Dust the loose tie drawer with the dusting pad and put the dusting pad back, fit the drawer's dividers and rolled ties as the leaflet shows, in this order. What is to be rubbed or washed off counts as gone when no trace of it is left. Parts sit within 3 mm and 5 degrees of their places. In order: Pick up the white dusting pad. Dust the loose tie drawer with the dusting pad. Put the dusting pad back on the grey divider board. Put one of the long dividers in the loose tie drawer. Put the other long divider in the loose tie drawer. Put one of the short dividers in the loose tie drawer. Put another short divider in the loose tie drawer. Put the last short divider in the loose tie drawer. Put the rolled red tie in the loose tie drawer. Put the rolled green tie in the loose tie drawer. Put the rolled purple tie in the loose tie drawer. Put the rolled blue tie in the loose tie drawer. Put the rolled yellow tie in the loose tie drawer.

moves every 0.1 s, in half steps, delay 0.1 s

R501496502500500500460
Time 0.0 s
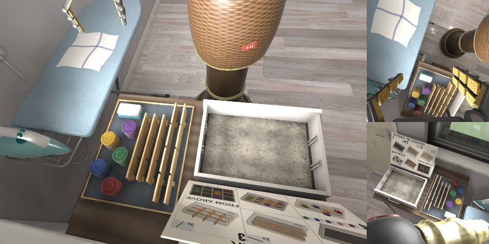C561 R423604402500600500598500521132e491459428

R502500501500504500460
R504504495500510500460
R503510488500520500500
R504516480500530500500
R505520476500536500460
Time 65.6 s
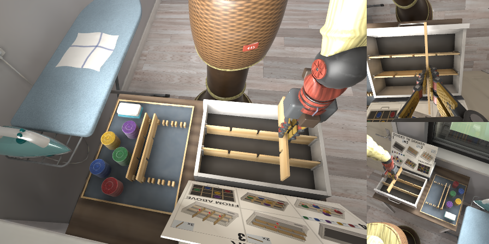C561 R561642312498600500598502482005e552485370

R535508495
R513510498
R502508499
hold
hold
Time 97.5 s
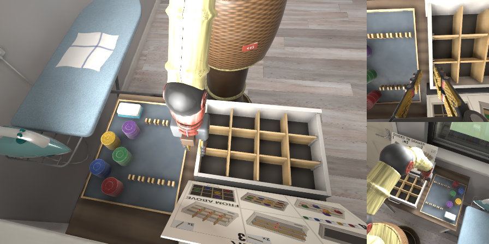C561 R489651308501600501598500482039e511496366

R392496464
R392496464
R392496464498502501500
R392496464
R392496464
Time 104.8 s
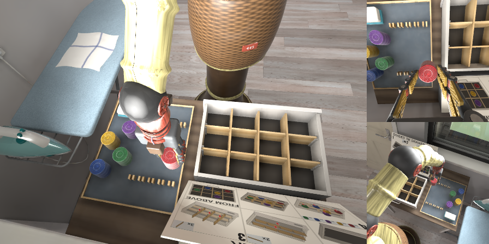C561 R477641301499600500598501482054e505495367

R611496534
R611496534
R609496532
R609496534
R611496534
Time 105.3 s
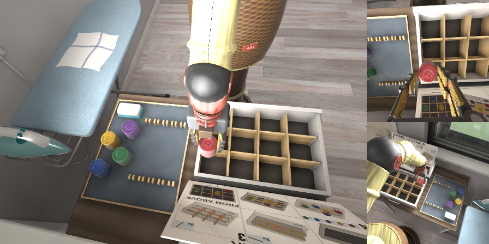C561 R502641308499600500598501481054e520487370

R611496534
R611496532
R611496532
R611498532
R609496532
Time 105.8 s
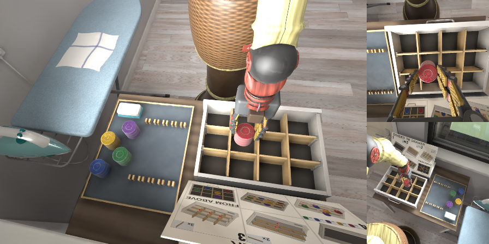C561 R531641316499600500598501481054e536482373

R609496532
R609496534
R609498534
R609496532
R608498531
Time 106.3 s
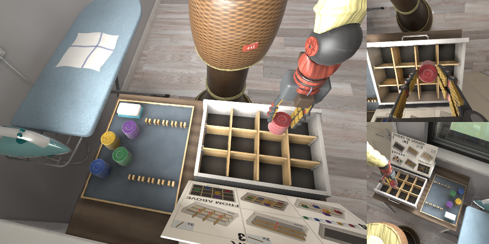C561 R562641325499600500598501481054e552480377

R596498528
R581502523
R554506516
R529512508
R510512503
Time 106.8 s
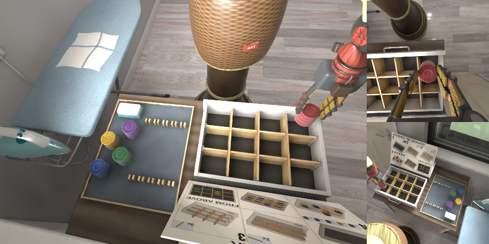C561 R583642331499600500598501482054e566480380

R500508500
R498502501
hold
hold
hold
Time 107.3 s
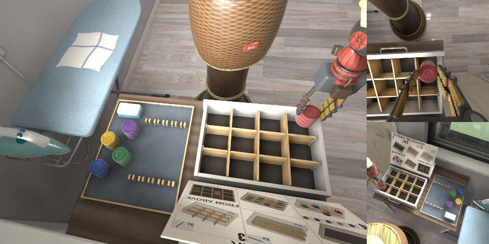C561 R584644331500600500598500482054e567482379

hold
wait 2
R496496501
R494498500
R494498500
hold
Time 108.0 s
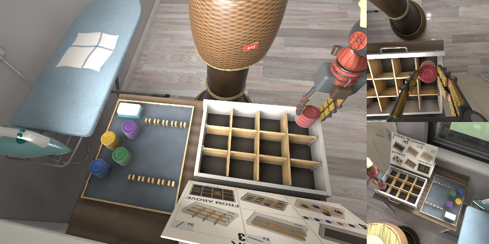C561 R583644331500600500598500482054e567482379

hold
R498496501
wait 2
R498512499
R499528498
R498546499
R499552498500500500500
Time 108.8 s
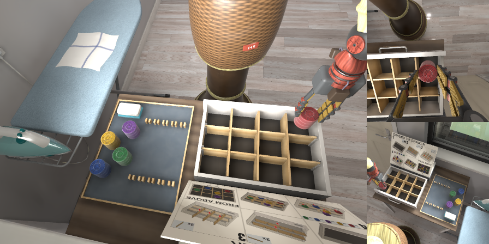C561 R583647330500600500598500482054e567485377

R497552503
R498540501
R497528503
R498522501
R498520501
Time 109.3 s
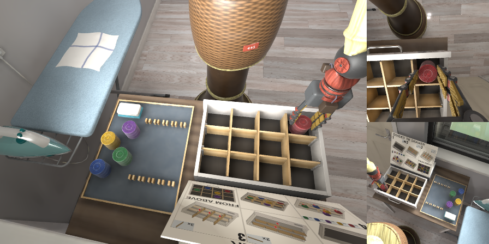C561 R583659330500600501598501482054e569494371

R498520501
R498512501
hold
hold
R498498501500500500510
R498496501500500500503
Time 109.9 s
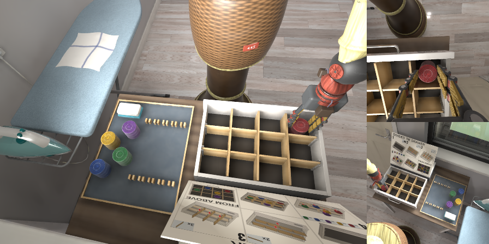C561 R583664330500600500598500482054e570497369

hold
hold
hold
hold
hold
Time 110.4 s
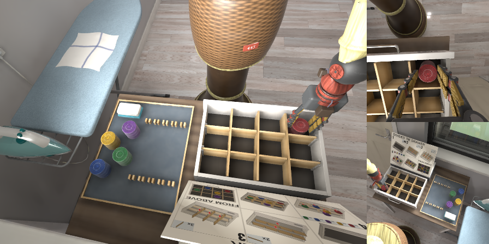C561 R583664330500600500598500482058e570497369

R498482501
R498462501
R487440500
R470434502500500500513
R435448494
R403472490
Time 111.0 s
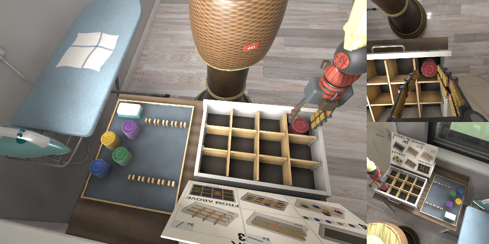C561 R581654330500600500598500482058e567489373

R383490487
R379496486
R381498486
R382498489
R382498491
